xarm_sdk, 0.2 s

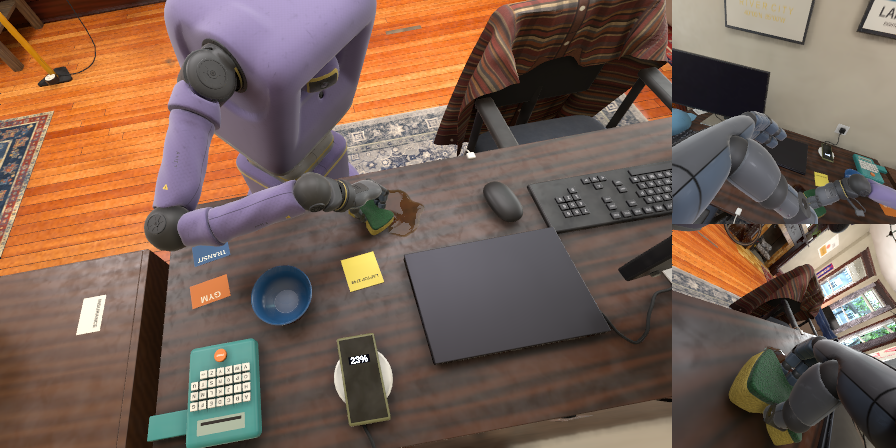R 506 -223 32, 30 7 -95, 22 97 14, 34, tips 16 14 106, 26 64 107, 7 64 107. L 496 39 453, -20 -75 -64, -98 21 6, 83, tips 17 11 104, 26 -92 107, 7 -92 107. Camera 737 -581 713, -35 36 -87, 81 58 -9
right.set_servo_cartesian([506.1, -222.9, 31.7, 171.9, 15.9, 164.9])
right.set_gripper_position(353)
right.move_thumb(16.2, 13.7, 106.0)
right.move_index(26.3, 63.6, 107.2)
right.move_middle(7.2, 63.6, 107.2)
left.set_servo_cartesian([495.8, 39.0, 452.9, 174.8, -50.4, -98.2])
left.set_gripper_position(850)
left.move_thumb(16.7, 10.8, 104.2)
left.move_index(26.3, -91.7, 106.6)
left.move_middle(7.2, -91.7, 106.6)

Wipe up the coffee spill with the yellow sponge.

right.set_servo_cartesian([505.5, -223.2, 31.0, 171.9, 16.0, 164.9])
right.set_gripper_position(196)
right.move_thumb(16.5, 21.6, 105.1)
right.move_index(26.3, 59.2, 106.1)
right.move_middle(7.2, 59.8, 106.8)
left.set_servo_cartesian([496.0, 38.8, 452.8, 174.7, -50.4, -98.1])
